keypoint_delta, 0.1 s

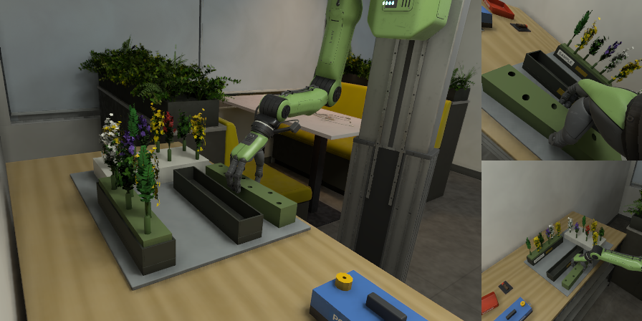R 38 379 887, 0 100 0, -74 1 -67, 64, tips 15 7 124, 24 86 125, 6 86 125, -10 40 66. Base. Camera 439, 2 33 94, 100 -6 0

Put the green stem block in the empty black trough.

R500500500497500497503499503t500502500i500498500m500498500r500500501 B500500500
